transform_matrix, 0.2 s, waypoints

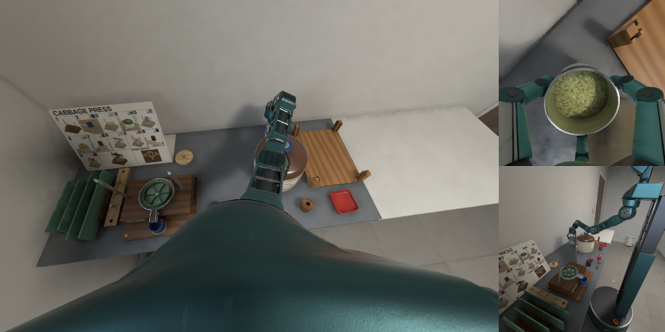R 667 -208 105, 6 -16 -99, -93 -36 0, 94, tips 0 -56 152, 48 28 152, -47 27 152. Base. Camera 97 -9 749, 49 -6 -87, -11 -99 0
matrix: 0.357 -0.932 0.058 0.667 -0.918 -0.362 -0.161 -0.208 0.171 0.004 -0.985 0.105; gripper: 0.094; thumb: 0.000 -0.056 0.152; index: 0.048 0.028 0.152; middle: -0.047 0.027 0.152
base: 0.000 0.000 0.000

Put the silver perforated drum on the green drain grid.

matrix: 0.459 -0.885 0.076 0.662 -0.872 -0.465 -0.154 -0.157 0.171 0.004 -0.985 0.125; gripper: 0.079; thumb: 0.000 -0.034 0.150; index: 0.017 0.010 0.146; middle: -0.017 0.010 0.146
